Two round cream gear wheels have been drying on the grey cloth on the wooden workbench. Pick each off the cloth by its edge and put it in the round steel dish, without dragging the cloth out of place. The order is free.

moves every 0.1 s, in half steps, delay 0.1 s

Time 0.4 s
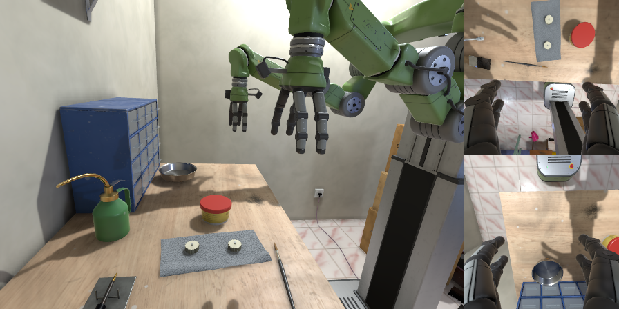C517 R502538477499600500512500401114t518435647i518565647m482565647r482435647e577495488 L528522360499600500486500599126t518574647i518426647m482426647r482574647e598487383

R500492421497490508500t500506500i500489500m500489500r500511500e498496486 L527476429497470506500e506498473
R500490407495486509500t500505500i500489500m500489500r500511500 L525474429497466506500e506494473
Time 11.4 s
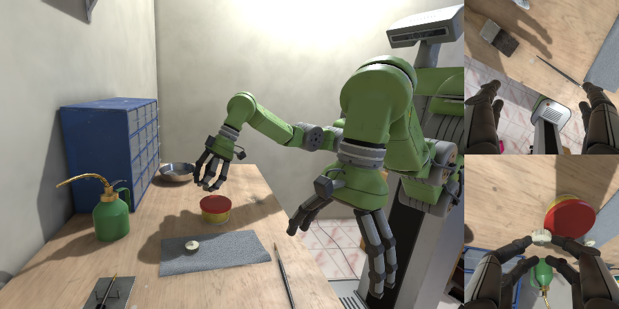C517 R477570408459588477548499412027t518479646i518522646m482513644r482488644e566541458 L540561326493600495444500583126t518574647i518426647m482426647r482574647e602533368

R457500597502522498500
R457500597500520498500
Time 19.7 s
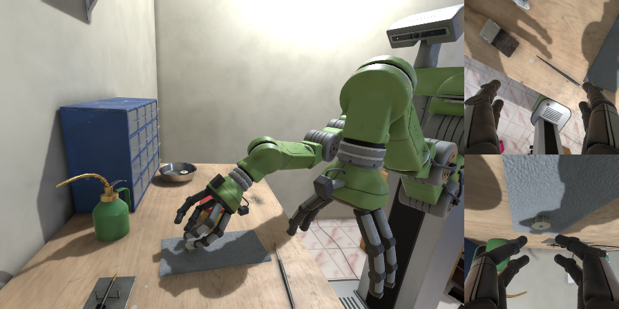C517 R475580360432561460551500414044t518470646i518530647m482529647r482471646e574545439 L540561326493600495444500583126t518574647i518426647m482426647r482574647e602533368

R503524505
R503520505
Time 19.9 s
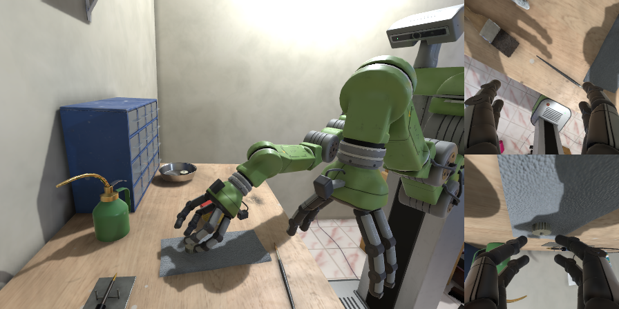C517 R475583360432561460551500414044t518470646i518530647m482529647r482471646e574545439 L540561326493600495444500583126t518574647i518426647m482426647r482574647e602533368

R503510505
R504502503
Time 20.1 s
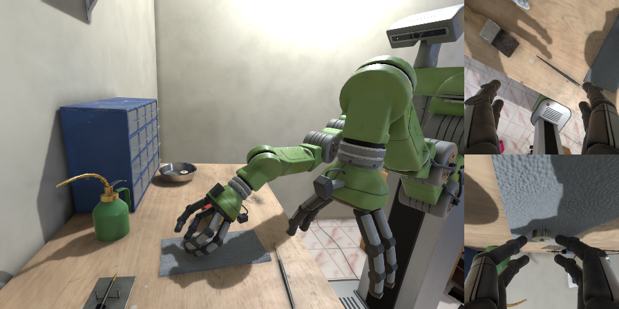C517 R475585360432561460551500414044t518470646i518530647m482529647r482471646e574546439 L540561326493600495444500583126t518574647i518426647m482426647r482574647e602533368

hold
hold
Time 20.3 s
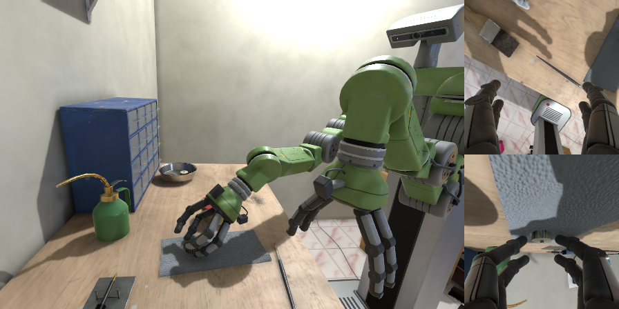C517 R475585360432561459551500414044t518470646i518530647m482529647r482471646e574546439 L540561326493600495444500583126t518574647i518426647m482426647r482574647e602533368

R503498505
Rt500502500i500497500m500497500r500502500
Rt500508500i500491500m500491500r500508500
Rt500511500i500489500m500489500r500511500
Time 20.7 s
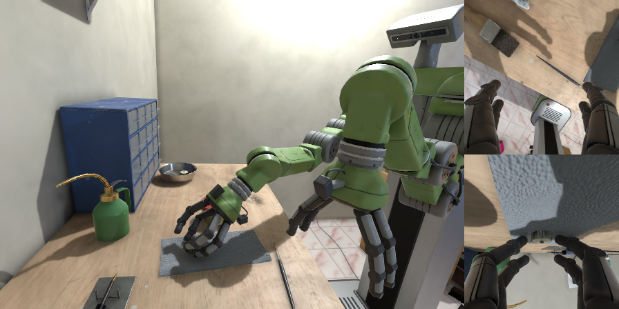C517 R475585360432561460551500414041t518471646i518528647m482528647r482471646e574546439 L540561326493600495444500583126t518574647i518426647m482426647r482574647e602533368

Rt500503500i500495499m500495499r500505499
Ri500499500m500498500r500501500
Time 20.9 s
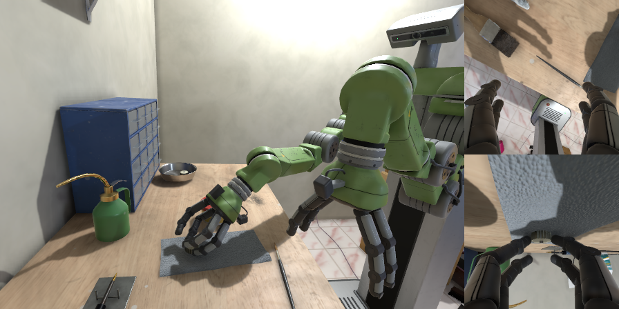C517 R475585360432561459551500414029t518477647i518523647m482520647r482479646e574546439 L540561326493600495444500583126t518574647i518426647m482426647r482574647e602533368

Rt500499500m500498500r500503501
Rt500505499i500494499m500495499r500505499
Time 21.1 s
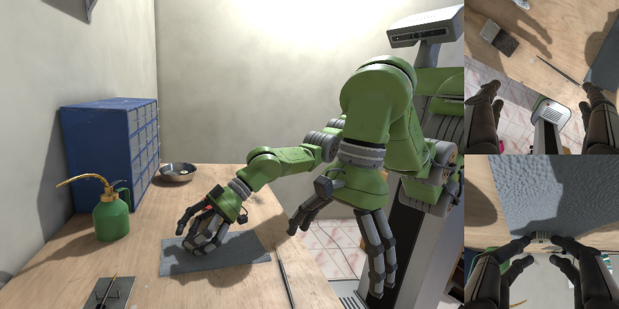C517 R475585360432561459551500414031t518476646i518523647m482520647r482478646e574546439 L540561326493600495444500583126t518574647i518426647m482426647r482574647e602533368

Rt500508498i500490497m500491497r500509497
R503496505
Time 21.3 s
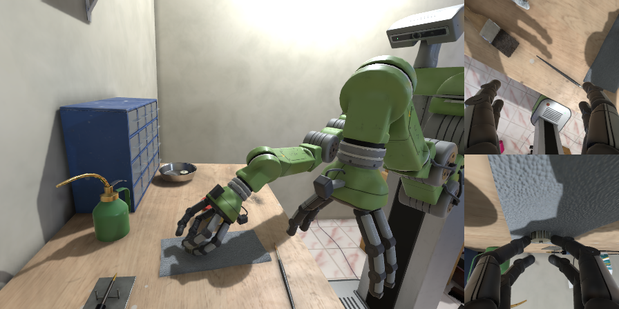C517 R475585360432561460551500414028t518477646i518521647m482516645r482483645e574546439 L540561326493600495444500583126t518574647i518426647m482426647r482574647e602533368

R503490505i500491497
R503482505r500501500
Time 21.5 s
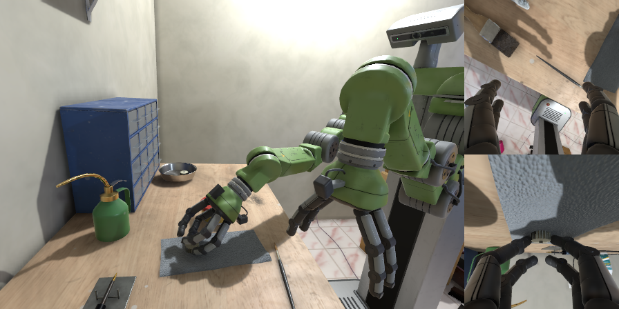C517 R475585360432561460551500414028t518478646i518521646m482513644r482486644e574546439 L540561326493600495444500583126t518574647i518426647m482426647r482574647e602533368

R505472505
R505464505
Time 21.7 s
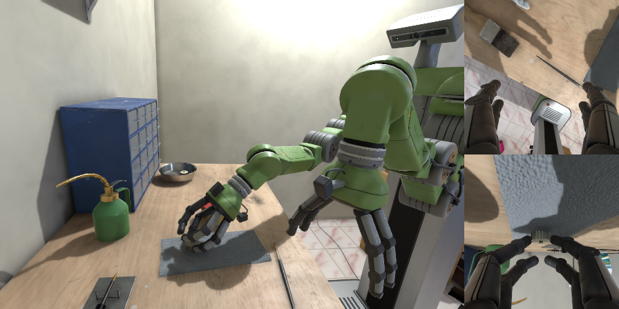C517 R475583360432561460551500414028t518478646i518521646m482512644r482487644e574545439 L540561326493600495444500583126t518574647i518426647m482426647r482574647e602533368

R504460503
R504464503
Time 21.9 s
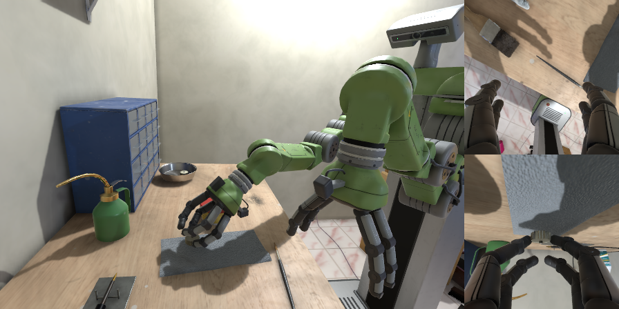C517 R475579360432561459551500414028t518478646i518521646m482512644r482487644e574545439 L540561326493600495444500583126t518574647i518426647m482426647r482574647e602533368

R504476503
R503490505
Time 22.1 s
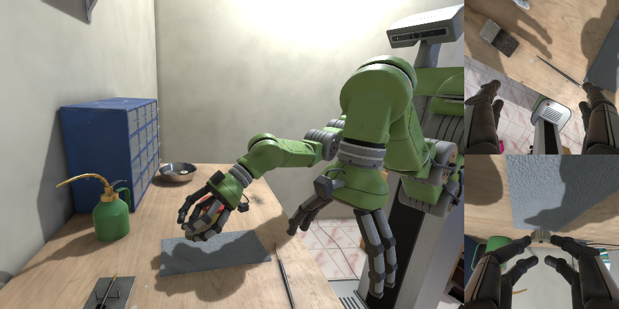C517 R475576360432561459551500414028t518478646i518521646m482512644r482487644e574544439 L540561326493600495444500583126t518574647i518426647m482426647r482574647e602533368

hold
hold
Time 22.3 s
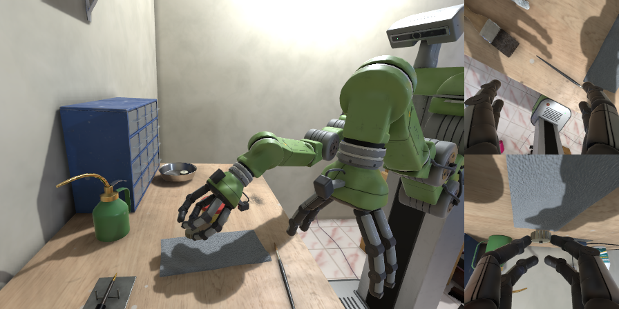C517 R475576360432561459551500414028t518478646i518521646m482512644r482487644e574544439 L540561326493600495444500583126t518574647i518426647m482426647r482574647e602533368

R503484505
R502470510500502500500
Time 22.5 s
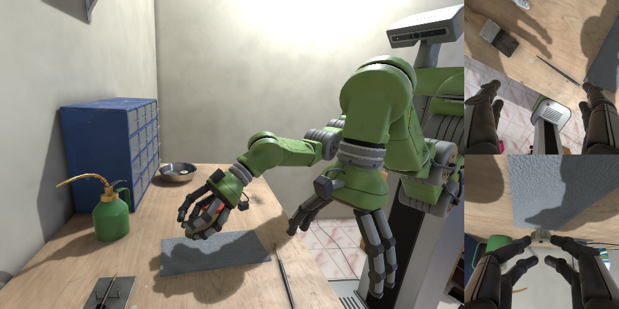C517 R475575360432561460551500414028t518478646i518521646m482512644r482487644e574544439 L540561326493600495444500583126t518574647i518426647m482426647r482574647e602533368

R495462532500504500500
R486466554500504500500
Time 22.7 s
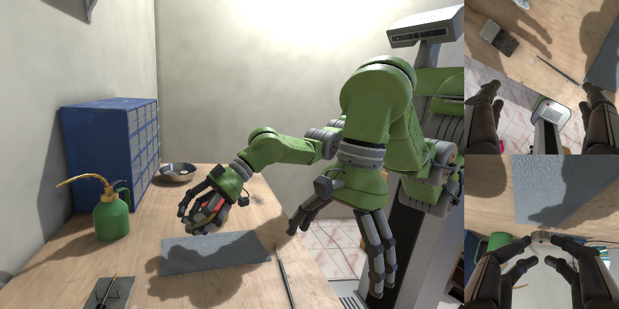C517 R475572361432561460551500414028t518478646i518521646m482512644r482487644e574543439 L540561326493600495444500583126t518574647i518426647m482426647r482574647e602533368

R476476579500506498500
R471486595500508498500
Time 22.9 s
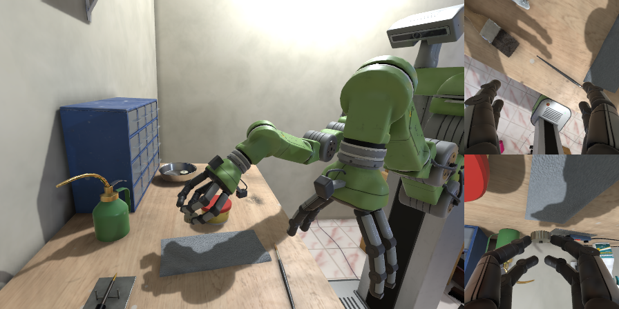C517 R472568370431562462549500413028t518478646i518521646m482512644r482487644e573547443 L540561326493600495444500583126t518574647i518426647m482426647r482574647e602533368

R468496604500510500500
R467500606500512500500
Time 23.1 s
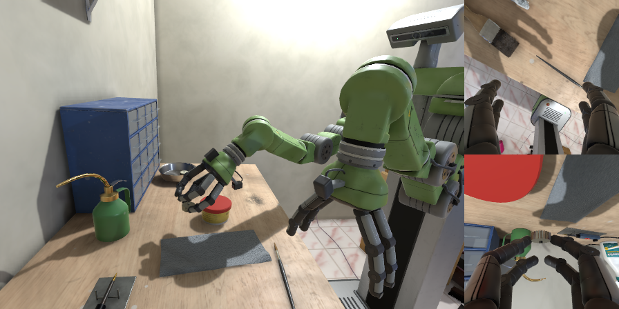C517 R469568381430562464546500411028t518478646i518521646m482512644r482487644e571552448 L540561326493600495444500583126t518574647i518426647m482426647r482574647e602533368

R467502606500512498500
R468502604500514498500
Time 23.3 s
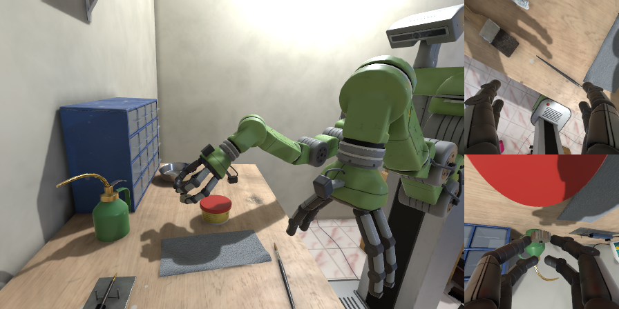C517 R466568389429562466543499410028t518478646i518521646m482512644r482487644e571554451 L540561326493600495444500583126t518574647i518426647m482426647r482574647e602533368

R468502604500514498500
R466500604502514500500
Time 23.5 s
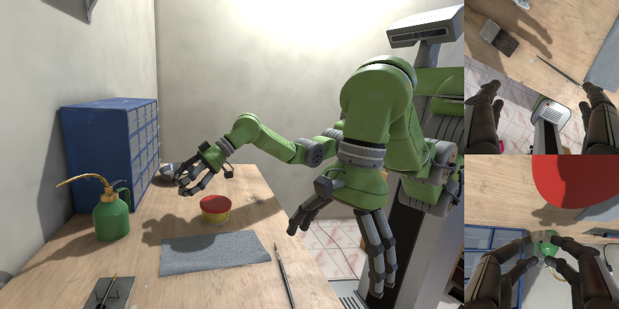C517 R462568400428562470538499408028t518478646i518521646m482512644r482487644e570556455 L540561326493600495444500583126t518574647i518426647m482426647r482574647e602533368

R466502604502514500500
R468502604500514498500
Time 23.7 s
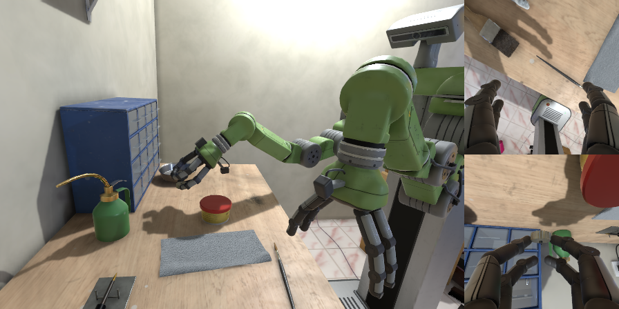C517 R458569410427563473534500406027t518478646i518521646m482512644r482487644e568558460 L540561326493600495444500583126t518574647i518426647m482426647r482574647e602533368

R468500604500514498500
R468502604500514498500
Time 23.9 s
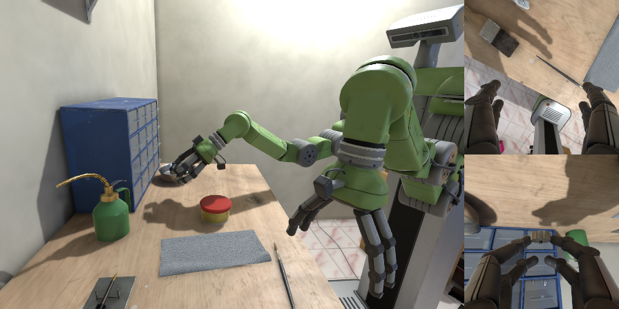C517 R455569421426563477529499404027t518478646i518521646m482512644r482487644e567559464 L540561326493600495444500583126t518574647i518426647m482426647r482574647e602533368

R468502604500514498500
R468502604500512500500
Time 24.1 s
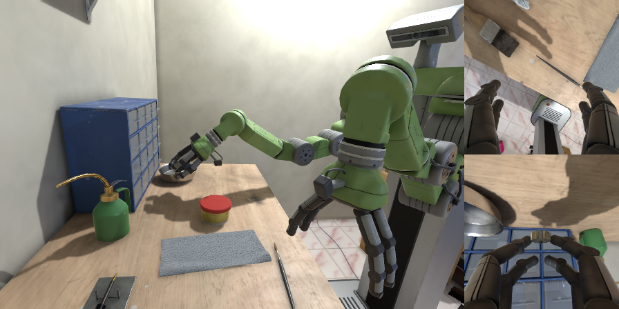C517 R451569432425564481524499403027t518478646i518521646m482512644r482487644e565559469 L540561326492600495444500583126t518574647i518426647m482426647r482574647e602533368

R468502604500510500500
R470502605502510500500
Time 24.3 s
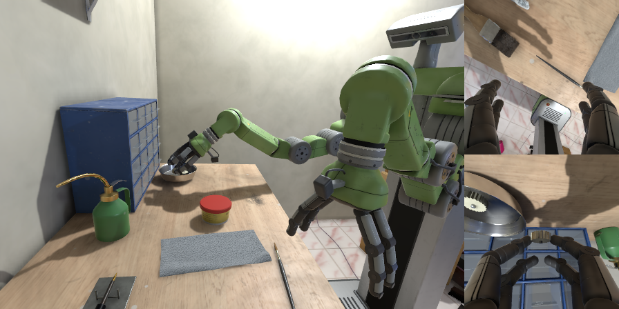C517 R447570443425564484521499402027t518478646i518521646m482512644r482487644e564559473 L540561326492600495444500583126t518574647i518426647m482426647r482574647e602533368

R471500595502508500500
R476500579500506500500
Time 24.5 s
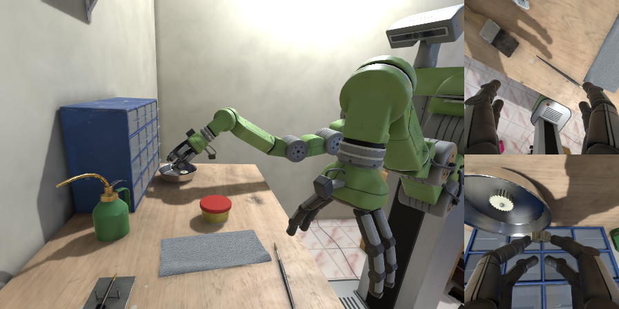C517 R443570456424564487517500401027t518478646i518521646m482512644r482487644e561558480 L540561326492600495444500583126t518574647i518426647m482426647r482574647e602533368

R483498558500504500500
R492500541
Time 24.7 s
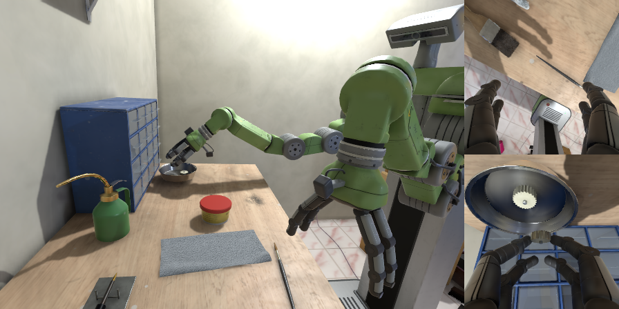C517 R441570461424564488516500401027t518478646i518521646m482512644r482487644e560557481 L540561326493600495444500583126t518574647i518426647m482426647r482574647e602533368

R497498522
hold
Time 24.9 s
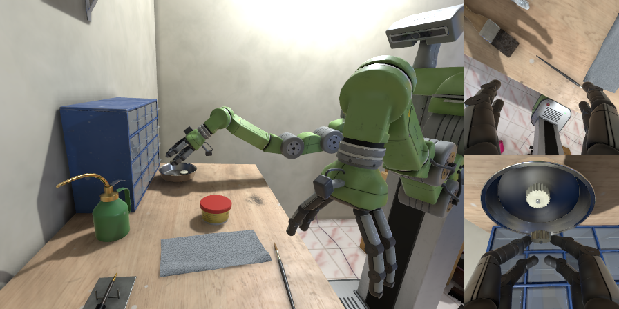C517 R440571465424564488515500401027t518478646i518521646m482512644r482487644e559557484 L540561326493600495444500583126t518574647i518426647m482426647r482574647e602533368

hold
hold
hold
